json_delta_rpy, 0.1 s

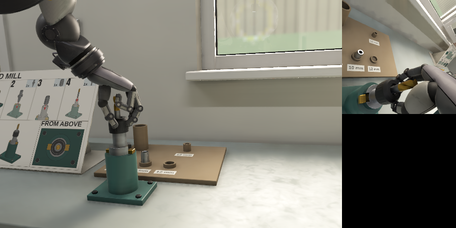R 416 -124 945, 0 0 -100, 55 -83 0, 18, tips 2 27 102, 21 61 105, 4 53 103, -8 36 47. Base. Camera -113 -314 1051, 97 16 -17, 16 -99 -4

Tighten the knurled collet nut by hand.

{"arm": {"grip": 0.21, "thumb": {"thumb_x": -3.2, "thumb_y": -5.0, "thumb_z": 1.0}, "index": {"index_x": 1.0, "index_y": 5.0, "index_z": 1.0}, "middle": {"middle_x": -0.1, "middle_y": 3.1, "middle_z": 0.9}}}
